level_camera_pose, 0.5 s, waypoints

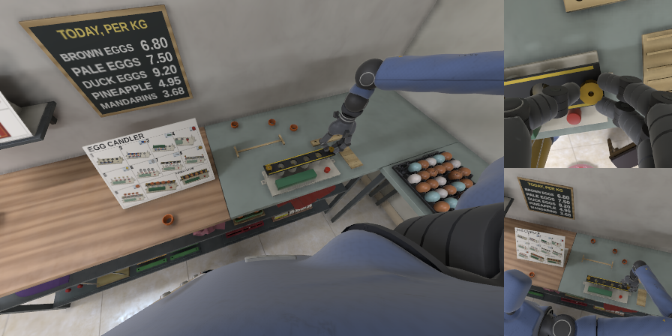R 376 693 575, 0 100 0, 100 0 8, 17, tips 0 -20 176, 15 20 177, -15 20 177. Base. Head -14 56. Camera 791, 0 83 55, 100 0 0
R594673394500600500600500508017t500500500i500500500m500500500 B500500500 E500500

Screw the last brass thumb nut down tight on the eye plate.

R594673394500600500566500425003t500509497i500493498m500491497
